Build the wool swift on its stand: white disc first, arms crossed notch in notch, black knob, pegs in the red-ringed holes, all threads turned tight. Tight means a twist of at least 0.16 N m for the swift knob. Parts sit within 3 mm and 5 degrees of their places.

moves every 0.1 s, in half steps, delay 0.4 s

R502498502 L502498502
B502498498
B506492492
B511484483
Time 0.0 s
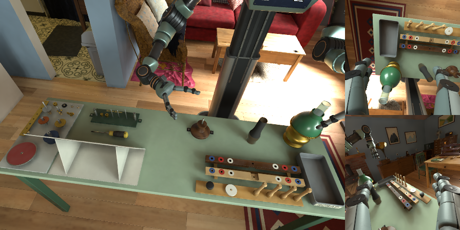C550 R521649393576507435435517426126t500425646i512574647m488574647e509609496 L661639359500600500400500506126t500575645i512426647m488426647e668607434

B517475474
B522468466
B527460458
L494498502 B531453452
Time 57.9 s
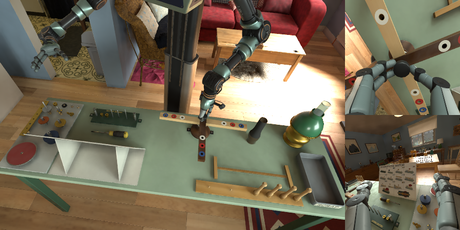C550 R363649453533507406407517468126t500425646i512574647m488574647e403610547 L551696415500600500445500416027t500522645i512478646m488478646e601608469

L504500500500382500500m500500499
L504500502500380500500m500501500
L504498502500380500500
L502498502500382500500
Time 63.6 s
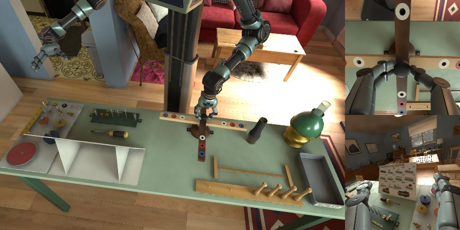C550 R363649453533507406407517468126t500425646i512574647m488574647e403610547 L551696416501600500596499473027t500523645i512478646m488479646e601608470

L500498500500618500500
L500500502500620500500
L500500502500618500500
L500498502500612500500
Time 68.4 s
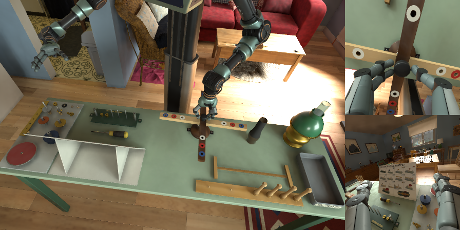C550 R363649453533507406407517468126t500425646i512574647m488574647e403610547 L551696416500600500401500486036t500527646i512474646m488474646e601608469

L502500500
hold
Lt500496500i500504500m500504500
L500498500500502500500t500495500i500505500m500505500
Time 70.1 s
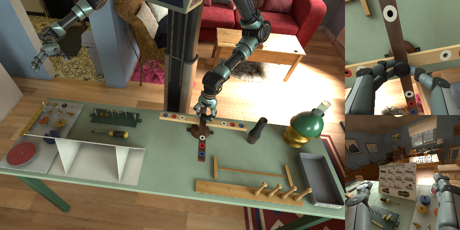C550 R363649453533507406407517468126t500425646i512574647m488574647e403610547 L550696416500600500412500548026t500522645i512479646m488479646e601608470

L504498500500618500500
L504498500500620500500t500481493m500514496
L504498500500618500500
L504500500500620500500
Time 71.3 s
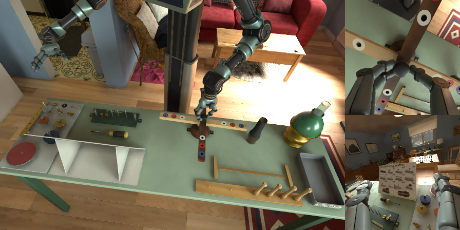C550 R363649453533507406407517468126t500425646i512574647m488574647e403610547 L551696416501600500599499515026t500522645i512478646m488478646e602608470

L500500500500618498500m500511497
L500500500500620500500
L502500500500618500500
L502500500500618500500
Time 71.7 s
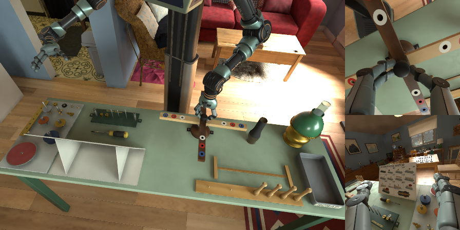C550 R363649452533507406407517468126t500425646i512574647m488574647e403610547 L551696416500600499578500437027t500522645i512478646m488478646e602608469

L500500502500618500500
L502500502500612500500
L502500502500572500500
L502500500500530500500
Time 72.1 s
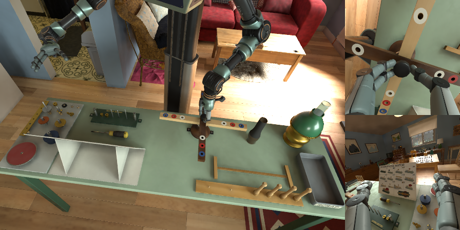C550 R363649453533507406407517468126t500425646i512574647m488574647e403610547 L551696415500600499506499400027t500522645i512478646m488478646e601608469

hold
hold
L502500500500498500500t500488496i500509497m500509497
L502500500500490500500t500496499i500503499m500503499
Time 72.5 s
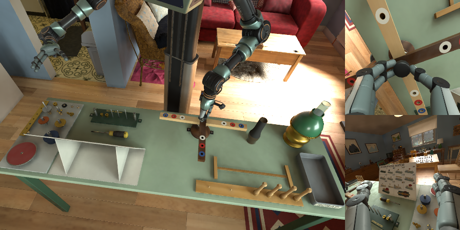C550 R363649453533507406407517468126t500425646i512574647m488574647e403610547 L551696415500600500445500416027t500522645i512478646m488479646e601608470

L502500500500452500500t500501500i500499500m500499500
L504500500498410500500t500502500i500498500m500498500
L504500500498386500500t500503500i500497500m500497500
L502498502500380502500
L502498502500380502500
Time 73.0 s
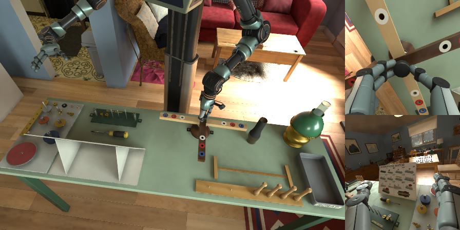C550 R363649453533507406407517468126t500425646i512574647m488574647e403610547 L551696415500600500447500415027t500523645i512478646m488478646e601608469

L502498500500380500500
L502500500500380500500t500501500
L502500502500384500500
L502500502500382500500i500499500
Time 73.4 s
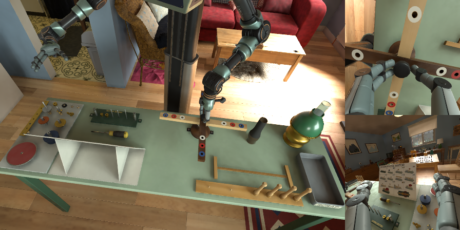C550 R363649453533507406407517468126t500425646i512574647m488574647e403610547 L551696416500600499514499401034t500526646i512475646m488475646e601608470

L502498502500382500500
L502498502498380500500
L502500502498382500500
L502500502500382500500
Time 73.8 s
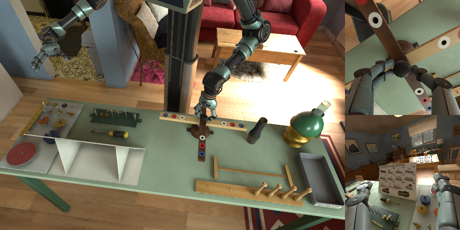C550 R363649453533507406407517468126t500425646i512574647m488574647e403610547 L551696416501600500583499445035t500527646i512475646m488475646e601608469

L502500502500382502500
L500498500500382502500
L500498502500382500500
L500498502500382500500
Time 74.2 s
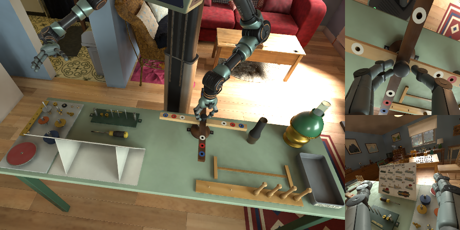C550 R363649453533507406407517468126t500425646i512574647m488574647e403610547 L551696416501600500597499525036t500527646i512474646m488475646e601608470

L500500502500380500500
L500500500498384500500
L500500500498382500500
L500498500500380500500
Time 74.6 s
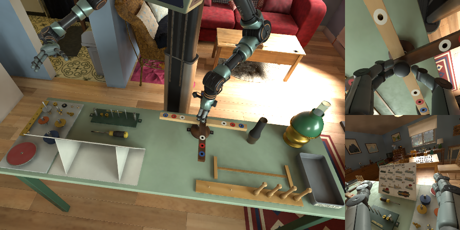C550 R363649453533507406407517468126t500425646i512574647m488574647e403610547 L551696416501600501547499588036t500527646i512474646m488475646e601608469

L500498500500382500500
L500500500500382500500
L500500500498382502500
L502500498498382500500
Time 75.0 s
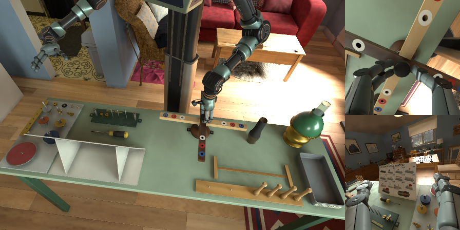C550 R363649453533507406407517468126t500425646i512574647m488574647e403610547 L551696416500600500465500594036t500527646i512474646m488475646e601608470

L502498500500382500500
L502498500500382500500
L502498500500388500500
L502500500500428500500
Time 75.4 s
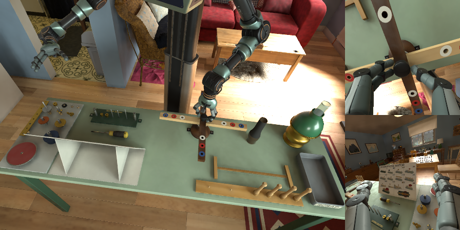C550 R363649453533507406407517468126t500425646i512574647m488574647e403610547 L550697416500600500407500537036t500527646i512474646m488475646e601608470

hold
hold
hold
hold
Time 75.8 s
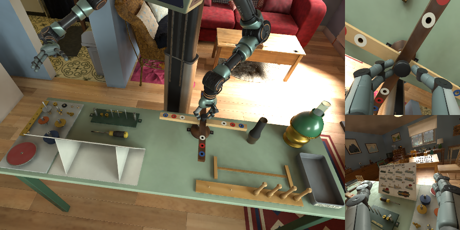C550 R363649453533507406407517468126t500425646i512574647m488574647e403610547 L551696416500600500409500459036t500527646i512474646m488475646e601608470

hold
L500500500
hold
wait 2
Lt500495500i500504500m500504500
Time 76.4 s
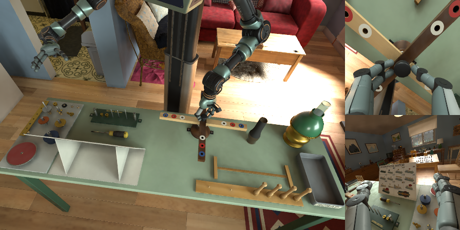C550 R363649453533507406407517468126t500425646i512574647m488574647e403610547 L551696416500600500415500447036t500527646i512474646m488475646e601608470

L502500500500502500500
Lt500495500i500504500m500504500
L502500502500510500500t500495498
L502498502500548500500t500485495i500510497m500510497
L502500502500590500500t500477490i500517494m500517494
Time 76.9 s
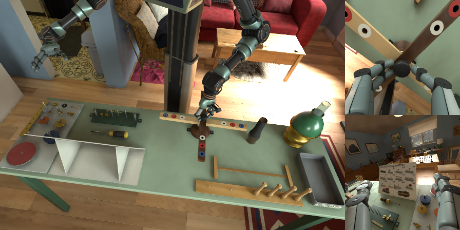C550 R363649453533507406407517468126t500425646i512574647m488574647e403610547 L550697416500600500415500447032t500525646i512475646m488476646e601609470

L502500502500612500500i500517494m500517494
L502498502500618500500
L504498502500618500500t500480492i500516495m500516495
L504498502500616500500i500515495m500515495
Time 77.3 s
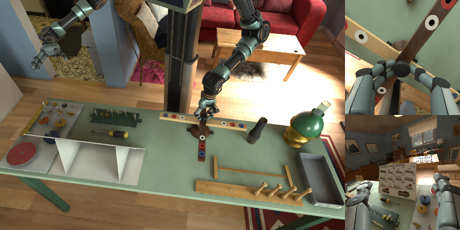C550 R363649453533507406407517468126t500425646i512574647m488574647e403610547 L550697416500600500406500467027t500522645i512478646m488478646e601609470

L504498502500618500500
L504498502502618500500t500481493
L504498500502618500500i500514496m500514496
L504500500500620500500t500482493
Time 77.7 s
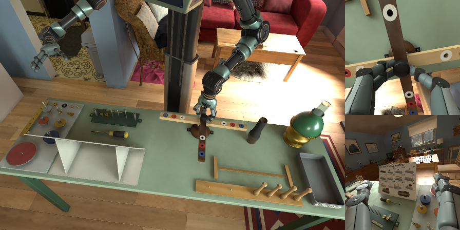C550 R363649453533507406407517468126t500425646i512574647m488574647e403610547 L550697416500600500412500547026t500522645i512478646m488479646e600609470

L502500500500618500500
L502498500500618500500
L502500500502618500500
L502500500502618500500t500483494i500513496m500513496
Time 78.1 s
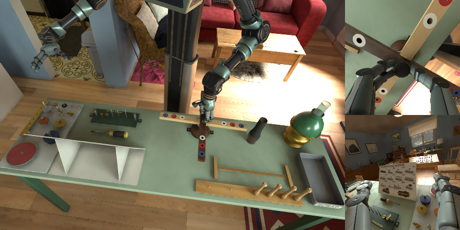C550 R363649452533507406407517468126t500425646i512574647m488574647e403610547 L551697416501600500475500597026t500522645i512478646m488479646e601609470

L502498500502620500500
L502500500500620500500
L502500500500620500500
L502500500500616500500
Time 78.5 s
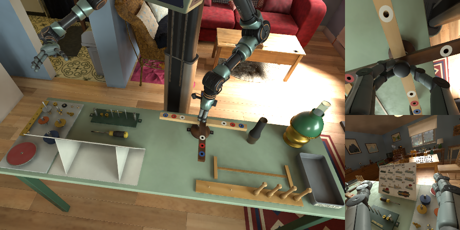C550 R363649453533507406407517468126t500425646i512574647m488574647e403610547 L551697416501600500555499584027t500522645i512478646m488479646e601608470

L502500500500620500500
L502500500500620500500
L500500500500620498500
L500500500500618498500
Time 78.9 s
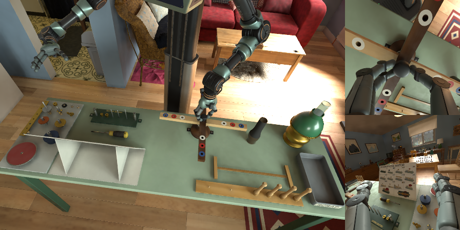C550 R363649453533507406407517468126t500425646i512574647m488574647e403610547 L551697416501600500599499516027t500522645i512478646m488479646e601608470

L500500500500618498500
L500500500500618500500
L500500502500620500500
L502500502500618500500
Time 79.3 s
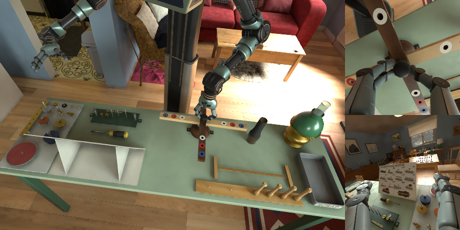C550 R363649453533507406407517468126t500425646i512574647m488574647e403610547 L551697415501600499578499437027t500522645i512478646m488479646e601608470

L500500502500618500500
L500500502500612500500t500484494i500512496m500512496
L502500502500574500500
hold
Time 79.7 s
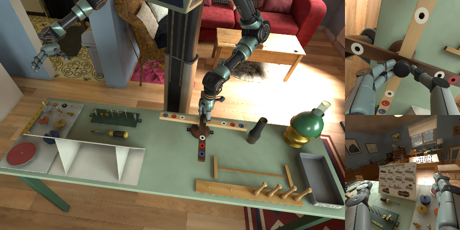C550 R363649453533507406407517468126t500425646i512574647m488574647e403610547 L551697415500600499507499400027t500522645i512478646m488479646e601608470

hold
hold
Lt500491497i500506498m500506498
L502500500500490500500t500501500i500501500m500501500
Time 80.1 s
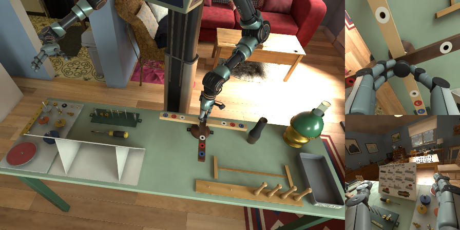C550 R363649453533507406407517468126t500425646i512574647m488574647e403610547 L550697416500600500446500416027t500522645i512478646m488479646e601608470

L502500500500452500500t500501500i500499500m500499500
L502500500500410500500t500502500i500497500m500497500
L502500500500388500500t500502500i500497500
L504498500500384500500
L504498500498382500500
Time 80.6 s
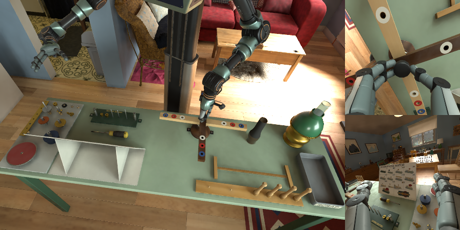C550 R363649453533507406407517468126t500425646i512574647m488574647e403610547 L551697416500600500451500413029t500524645i512478646m488478646e601608470

L502498500498382500500m500499500
L502500502500382500500
L502500502500382500500m500499500
L502500502500382500500t500501500
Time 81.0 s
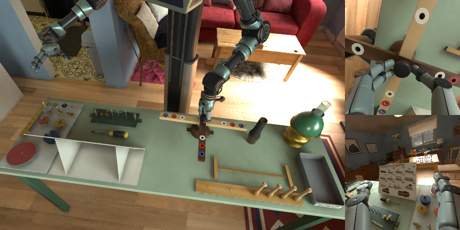C550 R363649453533507406407517468126t500425646i512574647m488574647e403610547 L551697416500600500527500404034t500526645i512475646m488476646e601609470

L502498502500382502500
L502498502500380502500
L502500502500382500500i500499500
L500500502500380500500
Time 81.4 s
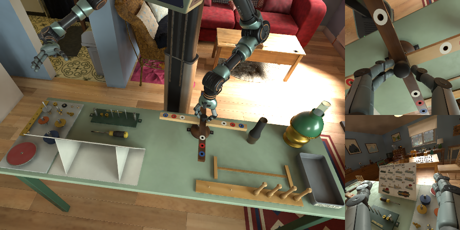C550 R363649453533507406407517468126t500425646i512574647m488574647e403610547 L551697416501600500589499454035t500526645i512475646m488475646e601609470

L500500502500380500500
L500498502498384500500
L502498502500382500500
L502498500500382500500
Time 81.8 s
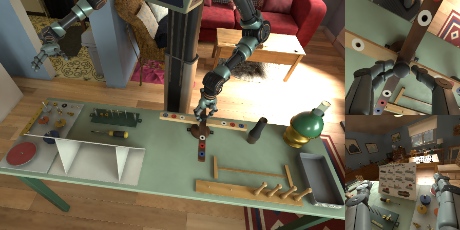C550 R363649453533507406407517468126t500425646i512574647m488574647e403610547 L551697416501600500593499536036t500527645i512474646m488474646e601608470

L500500500500380500500
L500500500498382500500
L500500500498384500500
L500498500500384500500
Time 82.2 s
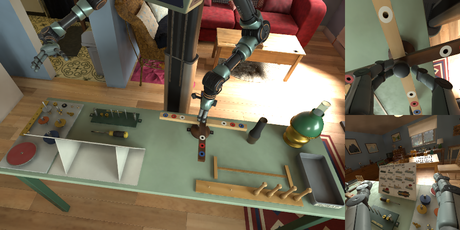C550 R363649453533507406407517468126t500425646i512574647m488574647e403610547 L551697416500600501536499593036t500527645i512474646m488474646e601608470

L500498500500384502500
L500500500500382502500
L500500500500380500500
L500500500500382500500
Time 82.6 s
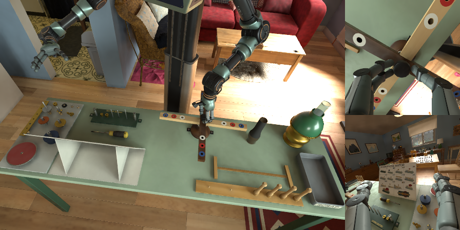C550 R363649453533507406407517468126t500425646i512574647m488574647e403610547 L551697416500600500455500589036t500527645i512474646m488474646e601609470

L502498500498382500500
L502498500498380500500
L502498498500390500500
L502500500500428500500
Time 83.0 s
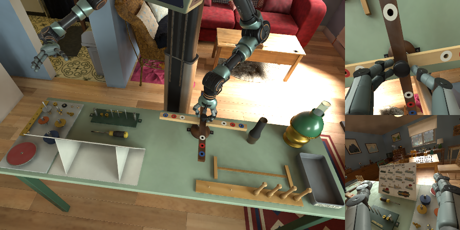C550 R363649453533507406407517468126t500425646i512574647m488574647e403610547 L550697416500600500404500527036t500527645i512474646m488474646e601609470

L502500500500470500500
hold
hold
Lt500496500i500504500m500504500
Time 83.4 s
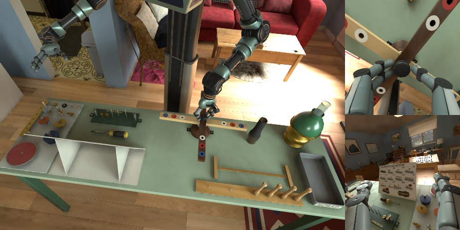C550 R363649453533507406407517468126t500425646i512574647m488574647e403610547 L550697416500600500413500451036t500527645i512474646m488474646e601609470

Lt500495500
Lt500495500i500504500m500504500
Lt500500499i500504500m500504500
Lt500494498i500504499m500504499
Lt500483494i500512496m500512496
Lt500473489i500519493m500519493
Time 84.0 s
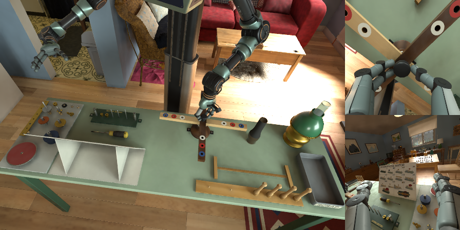C550 R363649453533507406407517468126t500425646i512574647m488574647e403610547 L550697416500600500416500446031t500525646i512476646m488477646e601609470

Lt500472487i500521492m500521492
L502498500500506500500t500472487i500521492m500521492
L502498502500542500500i500522492
L502500502500582500500
L502500502500606500500
L502498502500608500500
L502500502500610500500
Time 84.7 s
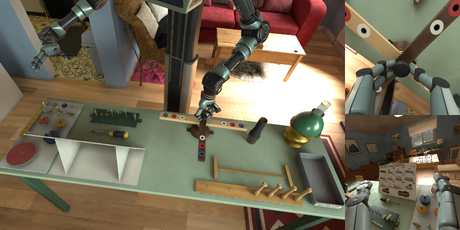C550 R363649453533507406407517468126t500425646i512574647m488574647e403610547 L550697416500600500414500449026t500521645i512478646m488479646e600609470

L502500502500610500500
L502498502500612500500
L502500500502608500500
L502500500502610500500
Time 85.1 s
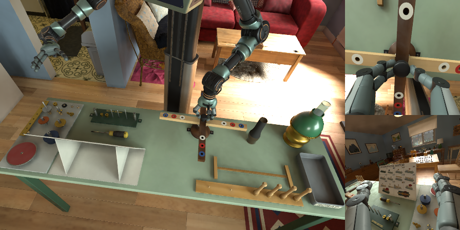C550 R363649453533507406407517468126t500425646i512574647m488574647e403610547 L550697416500600500402500518026t500521645i512478646m488479646e600609470

L502498500500610500500
L502500500500610500500
L502500500500608500500
L502500500502608500500
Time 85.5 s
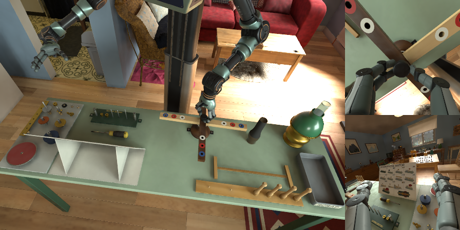C550 R363649453533507406407517468126t500425646i512574647m488574647e403610547 L551697416500600500443500582026t500521645i512478646m488479646e600609470

L502500500502610500500
L502500500502610500500
L502500500500604500500
L502500502500568500500
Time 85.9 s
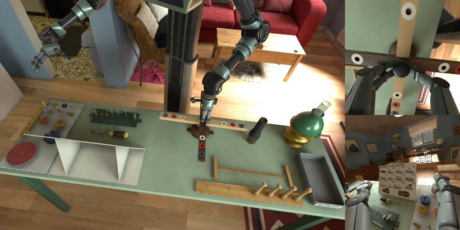C550 R363649453533507406407517468126t500425646i512574647m488574647e403610547 L551697416501600500517500599026t500521645i512478646m488479646e600609470

L500498502500526500500
hold
hold
L500500502500542500500
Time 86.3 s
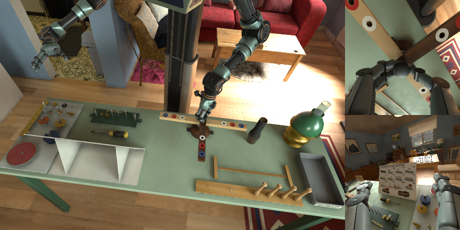C550 R363649453533507406407517468126t500425646i512574647m488574647e403610547 L551697416501600500578500562026t500521645i512478646m488479646e601608470

L502500502500578500500
L502500502500562500500
L500500502500526498500
hold
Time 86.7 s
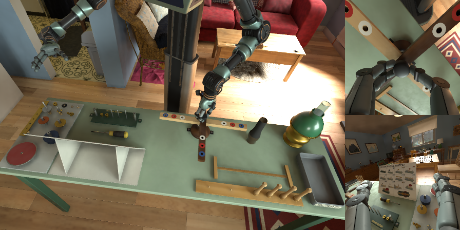C550 R363649452533507406407517468126t500425646i512574647m488574647e403610547 L551697416501600500582500557026t500521645i512478646m488479646e601608470

hold
L502500502502542500500
L502500502502576500500
L502500502500564500500
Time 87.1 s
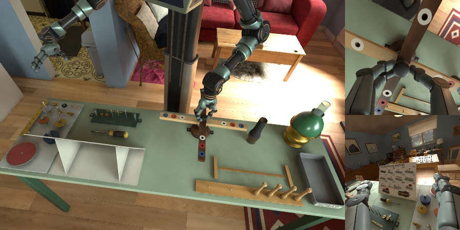C550 R363649452533507406407517468126t500425646i512574647m488574647e403610547 L551697416501600499597499524026t500521645i512478646m488479646e601608470

L502500502500528500500
hold
hold
Lt500479492i500517494m500516494
